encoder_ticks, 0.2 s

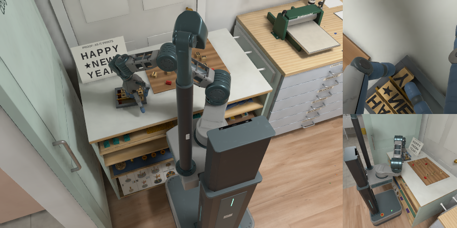R joints 31 -93 49 69 29 76 -48, 450 246 40, -3 -30 -95, 12 94 -31, 29, tips 0 -24 157, 114 0 147, 0 25 157, -115 0 145. Torso joints 584. Base. Camera -623 350 1206, 60 -15 -78, -30 -95 -5
2400,987,2607,2837,2377,2918,1504,29,0,-24,157,114,0,147,0,25,157,-115,0,145,584,0,0,2048

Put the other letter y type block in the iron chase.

2392,993,2605,2838,2383,2921,1500,29,0,-24,157,121,0,141,0,24,158,-121,0,141,584,0,0,2048
